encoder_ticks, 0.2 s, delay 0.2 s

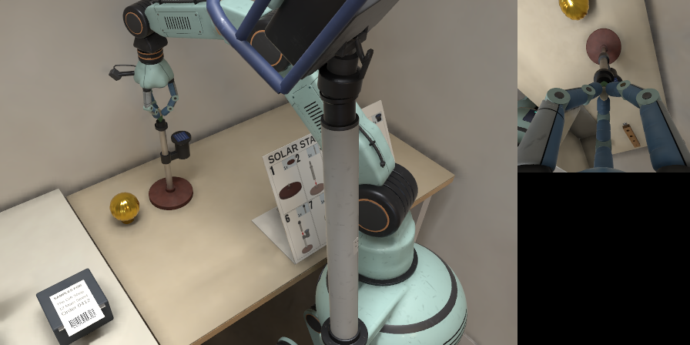R joints -9 28 66 -1 76 77, 563 86 300, 0 0 -100, 38 -92 0, 7, tips 0 -11 146, 10 6 146, -11 6 145. Torso joints 220. Base. Camera -309 697 1020, 49 -56 -67, -75 -66 2
1947,2364,2801,2031,2912,2920,7,0,-11,146,10,6,146,-11,6,145,220,0,0,2048

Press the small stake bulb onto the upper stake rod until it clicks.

1947,2366,2809,2031,2901,2920,0,0,1,139,-5,-2,136,3,-2,137,220,0,0,2048
